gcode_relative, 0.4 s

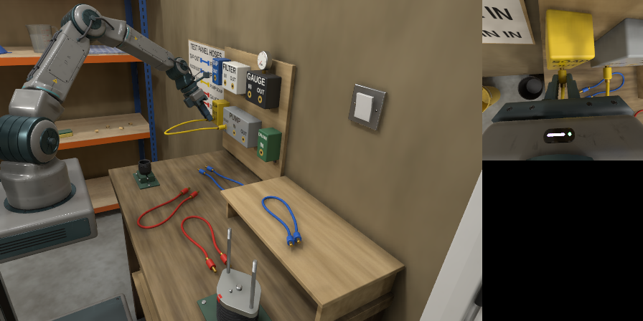R 663 247 171, 47 -24 -85, -4 -97 26, 15. Camera 127 -888 582, 47 77 -43, 86 -51 5

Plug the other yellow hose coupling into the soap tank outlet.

G91 G1 X5.9 Y-0.3 Z0.9 A0.0 B0.0 C-0.1 S0.0
